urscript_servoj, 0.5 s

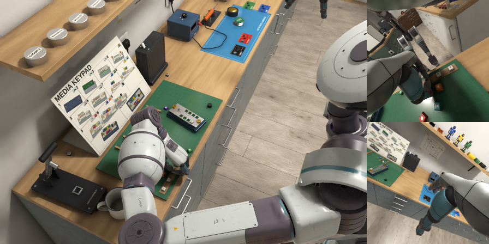R joints 102 132 -47 130 112 -70 12, 327 -561 405, 0 0 -100, 100 -9 0, 119, tips 21 -14 152, 30 130 154, 6 130 155. L joints 103 37 -89 101 111 -100 -113, 570 110 14, 0 0 -100, 100 2 0, 1, tips 24 -42 133, 27 -72 135, 9 -54 93. Torso joints 440. Camera 262 696 1097, 27 -58 -77, -90 -43 1
servoj([1.7791, 2.2973, -0.8189, 2.2646, 1.9490, -1.2263, 0.2053]) # right
rq_move(0) # right
set_thumb([0.021, -0.014, 0.152]) # right
set_index([0.030, 0.130, 0.154]) # right
set_middle([0.006, 0.130, 0.155]) # right
servoj([1.7976, 0.6467, -1.5549, 1.7579, 1.9430, -1.7468, -1.9763]) # left
rq_move(252) # left
set_thumb([0.024, -0.042, 0.133]) # left
set_index([0.027, -0.072, 0.135]) # left
set_middle([0.009, -0.054, 0.093]) # left
set_torso([0.440])

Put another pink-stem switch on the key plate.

servoj([1.8270, 0.6536, -1.5211, 1.7795, 1.9830, -1.7781, -1.9365]) # left
rq_move(254) # left
set_thumb([0.024, -0.045, 0.132]) # left
set_index([0.028, -0.067, 0.133]) # left
set_middle([0.009, -0.054, 0.086]) # left
